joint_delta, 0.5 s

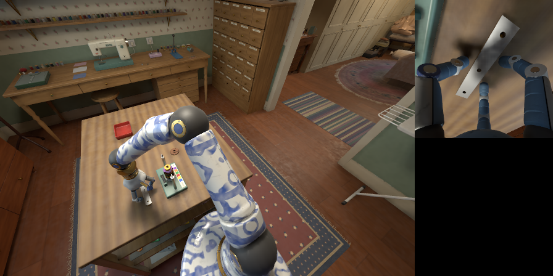R joints -15 46 38 98 -36 49 -35, 422 327 24, 0 0 -100, -25 97 0, 55, tips 0 -35 146, 31 18 147, -30 18 147. Torso joints 510. Base. Camera 18 129 720, 67 -19 -72, -28 -96 0

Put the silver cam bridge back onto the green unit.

R500500499501499497501489t500505500i496497500m504497500 B500500500
